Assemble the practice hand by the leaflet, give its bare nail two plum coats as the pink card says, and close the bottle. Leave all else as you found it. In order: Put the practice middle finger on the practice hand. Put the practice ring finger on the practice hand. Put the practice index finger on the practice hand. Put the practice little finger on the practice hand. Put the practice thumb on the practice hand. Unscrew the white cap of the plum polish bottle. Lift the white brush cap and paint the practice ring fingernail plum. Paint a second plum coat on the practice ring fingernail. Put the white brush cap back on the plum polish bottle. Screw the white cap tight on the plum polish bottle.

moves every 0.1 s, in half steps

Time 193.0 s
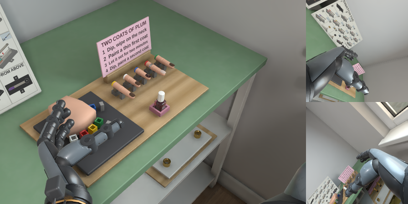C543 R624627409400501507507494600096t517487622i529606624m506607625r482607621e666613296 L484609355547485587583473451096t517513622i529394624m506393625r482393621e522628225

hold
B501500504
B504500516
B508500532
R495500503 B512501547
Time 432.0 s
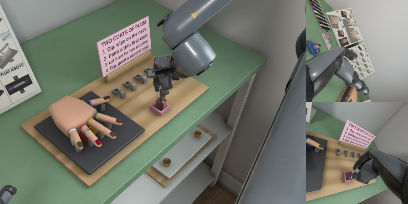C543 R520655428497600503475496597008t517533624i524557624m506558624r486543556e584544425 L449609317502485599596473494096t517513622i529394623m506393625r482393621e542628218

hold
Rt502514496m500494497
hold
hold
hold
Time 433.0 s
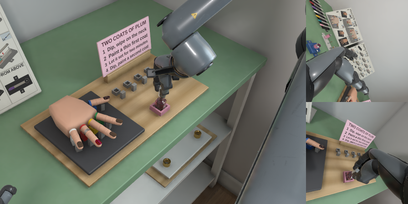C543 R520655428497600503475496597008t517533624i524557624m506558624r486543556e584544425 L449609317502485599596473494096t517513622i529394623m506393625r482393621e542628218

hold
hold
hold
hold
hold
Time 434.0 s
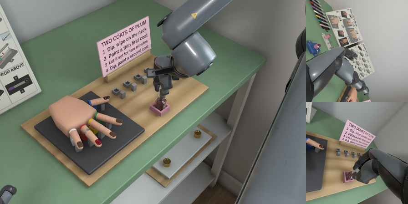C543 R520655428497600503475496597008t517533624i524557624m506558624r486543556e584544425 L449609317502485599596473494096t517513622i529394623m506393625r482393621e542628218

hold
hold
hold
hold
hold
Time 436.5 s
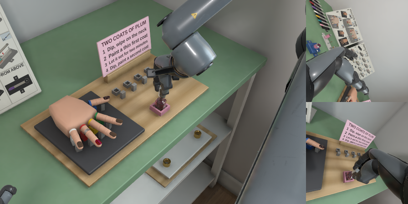C543 R520655428497600503475496597008t517533624i524557624m506558624r486543556e584544425 L449609317502485599596473494096t517513622i529394623m506393625r482393621e542628218

hold
hold
Rt503514496m500494498
hold
hold
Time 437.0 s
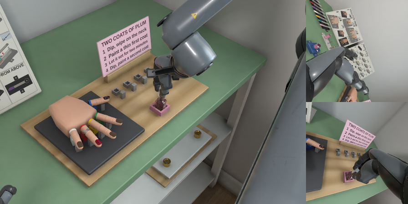C543 R520655428497600503475496597008t517533624i524557625m506559625r486543556e584544425 L449609317502485599596473494096t517513622i529394623m506393625r482393621e542628218

hold
hold
hold
hold
hold
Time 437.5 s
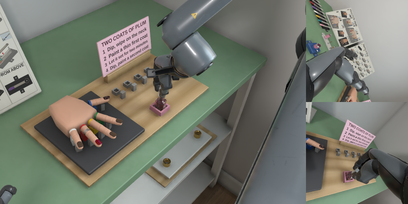C543 R520655428497600503475496597008t518533624i524557625m506558625r486543556e584544425 L449609317502485599596473494096t517513622i529394623m506393625r482393621e542628218

hold
hold
hold
hold
hold
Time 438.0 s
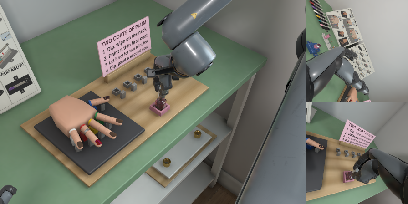C543 R520655428497600503475496597008t518533624i524557625m506558625r486543556e584544425 L449609317502485599596473494096t517513622i529394623m506393625r482393621e542628218

hold
hold
hold
hold
hold
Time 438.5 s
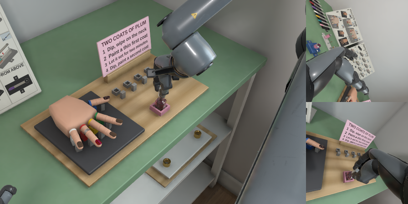C543 R520655428497600503475496597008t518533624i524557625m506558625r486543556e584544425 L449609317502485599596473494096t517513622i529394623m506393625r482393621e542628218

hold
hold
hold
hold
hold
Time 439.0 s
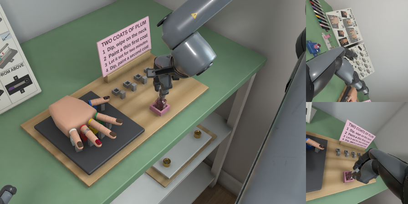C543 R520655428497600503475496597008t518533624i524557625m506558625r486543556e584544425 L449609317502485599596473494096t517513622i529394623m506393625r482393621e542628218

hold
Rt501514496
hold
hold
hold
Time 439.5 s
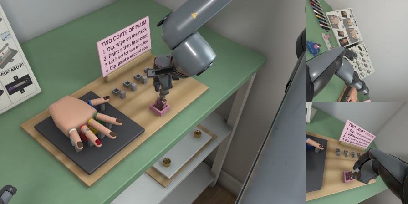C543 R520655428497600503475496597008t517533624i524557625m506559625r486543556e584544425 L449609317502485599596473494096t517513622i529394623m506393625r482393621e542628218

hold
hold
hold
hold
hold
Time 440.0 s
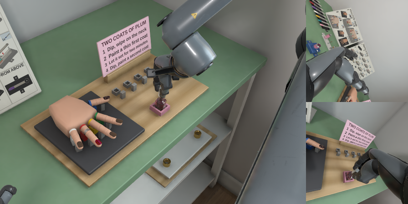C543 R520655428497600503475496597008t517533624i524557625m506559625r486543556e584544425 L449609317502485599596473494096t517513622i529394623m506393625r482393621e542628218

hold
hold
hold
hold
hold
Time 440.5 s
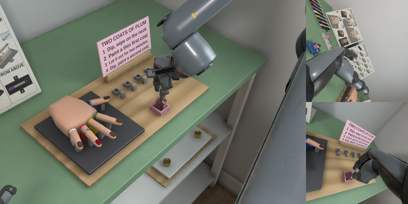C543 R520655428497600503475496597008t517533624i524557625m506559625r486543556e584544425 L449609317502485599596473494096t517513622i529394623m506393625r482393621e542628218

hold
hold
hold
hold
hold
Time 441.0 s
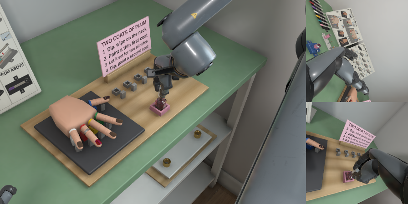C543 R520655428497600503475496597008t517533624i524557625m506559625r486543556e584544425 L449609317502485599596473494096t517513622i529394623m506393625r482393621e542628218

hold
hold
hold
hold
hold
